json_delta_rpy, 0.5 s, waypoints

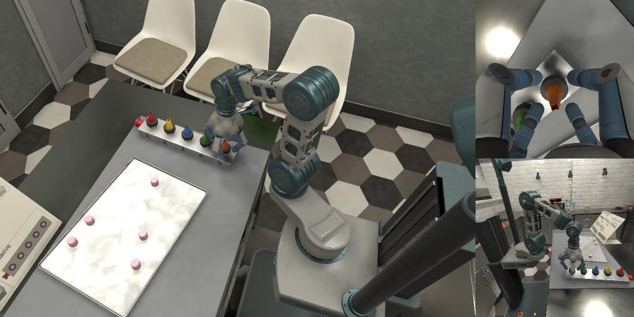R 430 -225 86, 0 0 -100, 15 99 0, 53, tips 0 -36 157, 36 0 158, 0 36 157, -36 0 158. Base. Camera 228 496 993, 13 -59 -79, -96 -28 5

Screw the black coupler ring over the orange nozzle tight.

{"arm": {"position": {"x": -0.2, "y": 0.1, "z": -8.3}, "rotation": {"roll": 0.1, "pitch": 0.1, "yaw": 42.0}, "grip": 0.27, "thumb": {"thumb_x": 0.0, "thumb_y": 5.0, "thumb_z": 0.0}, "index": {"index_x": -5.0, "index_y": 0.0, "index_z": 0.0}, "middle": {"middle_x": 0.0, "middle_y": -5.0, "middle_z": 0.0}, "ring": {"ring_x": 5.0, "ring_y": 0.0, "ring_z": 0.0}}, "base": {"forward": 0.1, "left": 0.0, "turn_left": 0.0}}
